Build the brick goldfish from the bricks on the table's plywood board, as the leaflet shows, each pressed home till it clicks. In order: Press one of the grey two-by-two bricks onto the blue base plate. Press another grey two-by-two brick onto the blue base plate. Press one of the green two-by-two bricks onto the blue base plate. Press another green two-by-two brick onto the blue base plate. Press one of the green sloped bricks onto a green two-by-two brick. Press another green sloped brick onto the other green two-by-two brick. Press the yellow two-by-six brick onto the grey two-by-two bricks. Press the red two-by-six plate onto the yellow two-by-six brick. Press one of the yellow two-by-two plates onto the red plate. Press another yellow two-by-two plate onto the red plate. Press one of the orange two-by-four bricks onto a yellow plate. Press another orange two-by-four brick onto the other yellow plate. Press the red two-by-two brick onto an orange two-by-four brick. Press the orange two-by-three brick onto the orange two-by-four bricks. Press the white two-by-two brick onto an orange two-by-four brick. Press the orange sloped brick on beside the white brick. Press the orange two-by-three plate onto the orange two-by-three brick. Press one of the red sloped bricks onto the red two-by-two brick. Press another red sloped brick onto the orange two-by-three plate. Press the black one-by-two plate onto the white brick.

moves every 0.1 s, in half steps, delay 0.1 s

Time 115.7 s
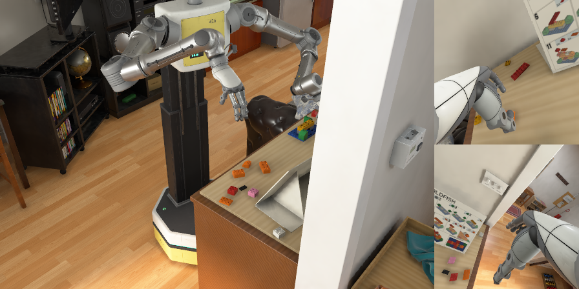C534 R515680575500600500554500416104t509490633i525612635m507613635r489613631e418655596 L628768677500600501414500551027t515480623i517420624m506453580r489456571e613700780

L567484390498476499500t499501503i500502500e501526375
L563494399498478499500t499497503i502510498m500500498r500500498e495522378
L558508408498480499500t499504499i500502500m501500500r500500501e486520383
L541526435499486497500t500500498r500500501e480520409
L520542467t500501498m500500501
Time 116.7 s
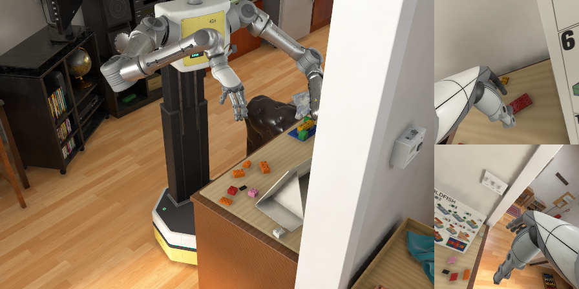C534 R514680575500600500554500416104t509490633i525612635m507613635r489613631e417655596 L647777646500600500405500531016t516473621i518428622m507453579r489457570e609711742

L499500502
hold
hold
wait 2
L500510504
L502522510500498500500
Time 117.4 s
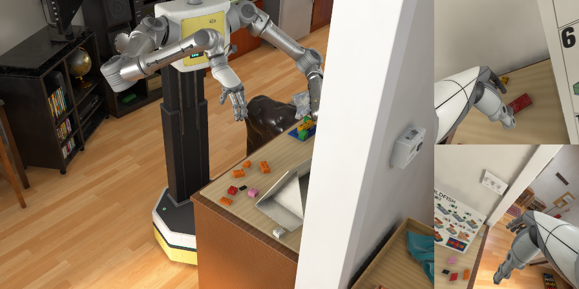C534 R514680575500600500554500416104t509490633i525612635m507613635r489613631e417655596 L647778646500600500405500531021t515475622i517423623m507453580r489457572e609711742

L502530510
L500532504
L496530503
L498522504
L499514502
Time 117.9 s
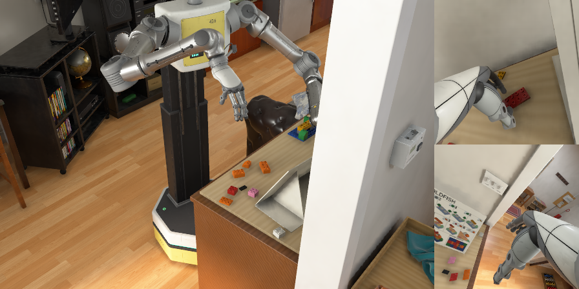C534 R515680575500600500554500416104t509490633i525612635m507613635r489613631e417655596 L648786648500600500405500530021t515475622i517423623m507453580r489457572e606714741

L497506501
L497502501
hold
hold
Lt501498500i500501501
Lt501495500i500504501
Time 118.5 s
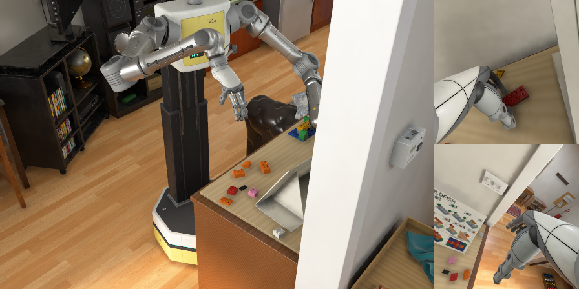C534 R514680575500600500554500416104t509490633i525612635m507613635r489613631e417655596 L648788648500600500405500530021t515475622i517423623m507453580r489457572e605715741

Lt501495500i500505500
Lt501495500i501506500
Lt501495500i501506500
Lt501495500i501505500
Lt501495500i500506500
